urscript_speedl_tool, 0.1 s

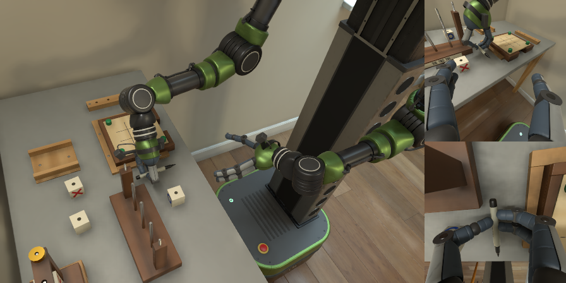R -96 793 541, -2 100 -6, -47 5 88, 5, tips 0 -12 129, 12 10 130, -12 11 130. L 120 710 568, -91 38 19, 21 0 98, 126, tips 0 75 145, 12 -74 147, -12 -74 147. Base. Camera 1619, 9 75 65, 99 -11 0

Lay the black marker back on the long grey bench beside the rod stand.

speedl(in_tool([-0.001, -0.001, 0.034, 0.00, 0.00, 0.00]), a=5) # right
rq_move(255) # right
set_thumb([0.000, 0.000, 0.000]) # right
set_index([0.000, 0.000, 0.000]) # right
set_middle([0.000, 0.000, 0.000]) # right
speedl(in_tool([0.000, 0.000, 0.000, 0.00, 0.00, 0.00]), a=5) # left
rq_move(0) # left
set_thumb([0.000, 0.000, 0.000]) # left
set_index([0.000, 0.000, 0.000]) # left
set_middle([0.000, 0.000, 0.000]) # left
set_base([0.000, 0.000, 0.00])
